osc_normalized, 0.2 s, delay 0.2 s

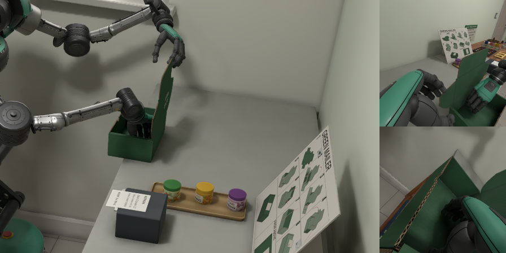R 585 -35 17, 19 1 -98, 4 100 2, 69, tips 14 5 124, 20 90 125, 4 89 125, -13 90 122, -28 90 109. L 606 191 219, -19 -66 -73, -89 42 -15, 43, tips 15 -18 124, 21 -76 126, 4 -76 126, -12 -76 122, -27 -78 109. Base. Camera 841 -1755 975, -6 89 -45, 99 12 11

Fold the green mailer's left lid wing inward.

[0.000, 0.000, 0.000, 0.000, 0.000, 0.000, -0.44, 0.000, 0.000, 0.000, 0.000, 0.000, 0.000, 0.000, 0.000, 0.000, 0.000, 0.000, 0.000, 0.000, 0.000, 0.000, 0.101, 0.019, -0.017, -0.087, 0.078, 0.155, -0.09, 0.000, 0.013, 0.000, 0.000, -0.012, 0.000, 0.000, -0.007, 0.000, 0.000, -0.011, 0.000, 0.000, -0.015, 0.000, 0.000, 0.000, 0.000]
